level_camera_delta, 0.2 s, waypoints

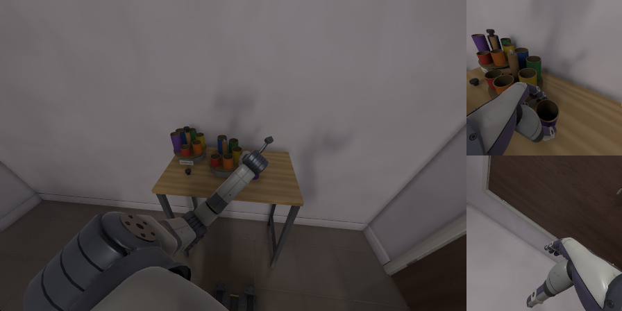R 502 176 123, 22 -11 97, 97 -5 -22, 96, tips 15 -12 123, 21 106 124, 4 106 125, -13 107 122, -28 104 102. L 107 493 596, 47 78 42, 68 0 -74, 52, tips 15 -12 125, 24 -79 126, 6 -79 125, -10 -40 66, -22 -39 59. Head 41 37. Camera 589, 0 60 80, 100 0 0

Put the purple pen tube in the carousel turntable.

R500500500 L500499500501500499481t500495500i500504499m500506500r500500499l501500500 E498500
